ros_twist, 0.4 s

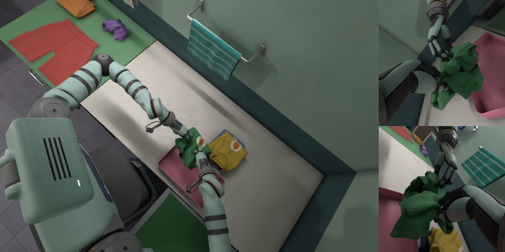R 456 -109 154, 15 25 -96, 40 87 29, 2, tips 12 39 104, 21 52 104, 4 55 105. L 454 -1 155, 17 -24 -96, -48 83 -29, 2, tips 13 -42 104, 17 -57 105, 4 -56 104. Base. Camera 275 -166 1037, 24 21 -95, 84 -54 10

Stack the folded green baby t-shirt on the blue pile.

right_twist: {linear: {x: 0.082, y: -0.108, z: 0.015}, angular: {x: -0.01, y: -0.05, z: 0.19}}
right_gripper: {position: 0.000}
right_thumb: {thumb_x: 0.000, thumb_y: 0.000, thumb_z: 0.000}
right_index: {index_x: 0.000, index_y: 0.000, index_z: 0.000}
right_middle: {middle_x: 0.000, middle_y: 0.000, middle_z: 0.000}
left_twist: {linear: {x: 0.060, y: -0.111, z: 0.017}, angular: {x: 0.03, y: -0.05, z: 0.23}}
left_gripper: {position: 0.000}
left_thumb: {thumb_x: 0.000, thumb_y: 0.000, thumb_z: 0.000}
left_index: {index_x: 0.000, index_y: 0.000, index_z: 0.000}
left_middle: {middle_x: 0.000, middle_y: 0.000, middle_z: 0.000}
cmd_vel: {linear: {x: 0.000, y: 0.000}, angular: {z: 0.000}}
